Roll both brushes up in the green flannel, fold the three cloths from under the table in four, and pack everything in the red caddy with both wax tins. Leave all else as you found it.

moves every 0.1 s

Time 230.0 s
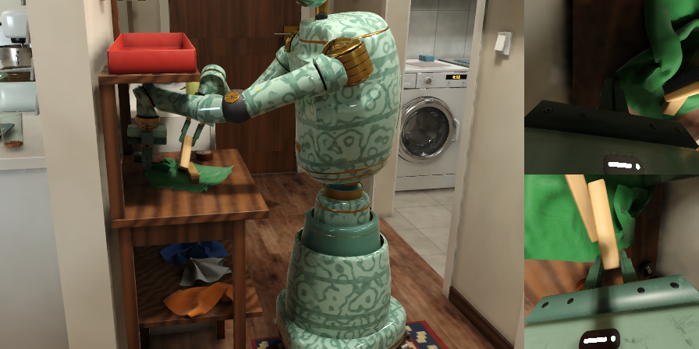C519 R437619674460591490412459478027e480605739 L413630640493600498598507518002e482576610

L497500500
L498500499
L499501499
hold
hold
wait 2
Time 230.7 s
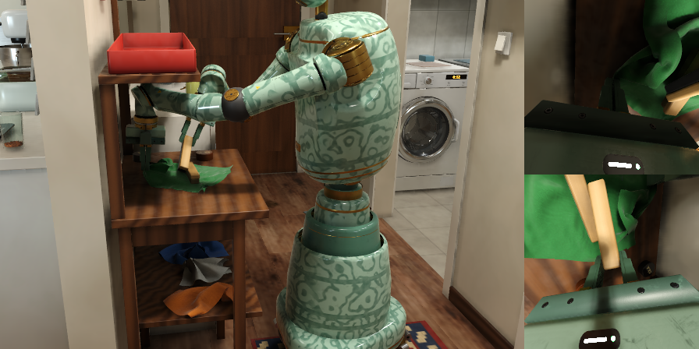C519 R437619674460591490412459478027e480605739 L412630640493600498598507518002e482575611

R501501502497501499500 L500501500
R501501504495503497500
R501502506494504496500 L500502500
R501502506493505496500e513511497
R502502507492506495500e516513497 L501503500
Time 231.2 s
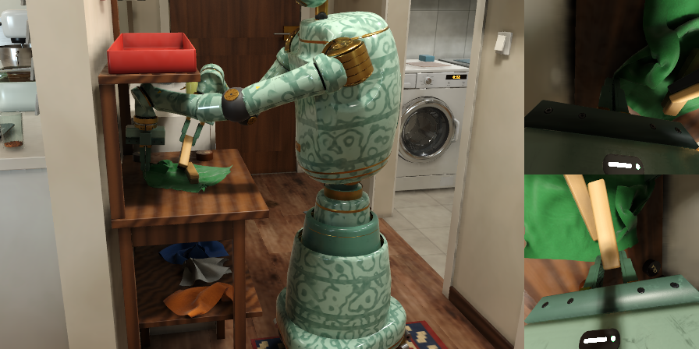C519 R437619676464592484409462486027e484608739 L412630640493600498598507518002e482575612

R502502507492506495500
R501502508491506495500e515511497 L501503500
R501503508490506494500e517513494 L500503499500500499500
R501503509490507494500e517511495 L500503499
R502503509490507494500e513508500 L501502500
